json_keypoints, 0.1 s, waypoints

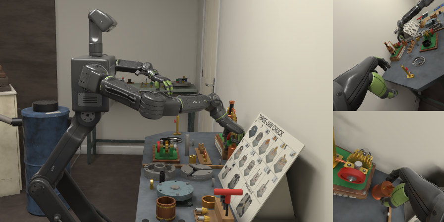R 650 -245 76, 1 0 -100, 97 -25 1, 52, tips 15 13 125, 24 80 126, 7 79 125, -10 40 66, -21 39 60. L 363 332 201, 27 -31 -91, -61 67 -41, 67, tips 15 -6 124, 24 -88 125, 6 -88 125, -10 -40 66, -21 -39 60. Base. Camera 305 -1729 546, 3 98 -21, 100 -3 3
{"right": {"points": [649.1, -244.9, 195.6, 615.3, -236.5, 75.3, 684.7, -254.4, 75.9], "thumb": [15.4, 12.9, 124.8], "index": [24.0, 80.1, 125.7], "middle": [6.7, 79.1, 125.3], "ring": [-9.7, 40.4, 66.1], "little": [-21.4, 39.2, 59.9]}, "left": {"points": [329.9, 368.5, 310.5, 335.9, 361.1, 183.2, 389.5, 302.3, 219.0], "thumb": [14.9, -5.6, 124.4], "index": [24.2, -87.7, 125.2], "middle": [6.4, -88.0, 125.4], "ring": [-9.8, -40.2, 66.0], "little": [-21.1, -39.2, 59.8]}, "base": [0.0, 0.0, 0.000]}

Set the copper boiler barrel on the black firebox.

{"right": {"points": [650.3, -245.0, 196.2, 618.2, -237.3, 76.2, 682.2, -253.7, 76.2], "thumb": [14.5, 15.3, 124.8], "index": [24.0, 76.2, 125.7], "middle": [6.7, 75.3, 125.3], "ring": [-9.8, 40.4, 65.6], "little": [-21.2, 39.2, 59.9]}, "left": {"points": [330.4, 368.5, 310.6, 336.1, 361.5, 183.2, 389.4, 302.0, 218.9], "thumb": [14.9, -4.9, 124.4], "index": [24.1, -87.9, 125.2], "middle": [6.4, -88.8, 125.4], "ring": [-9.9, -40.2, 65.7], "little": [-21.7, -39.1, 59.1]}, "base": [-0.6, -0.7, 0.000]}
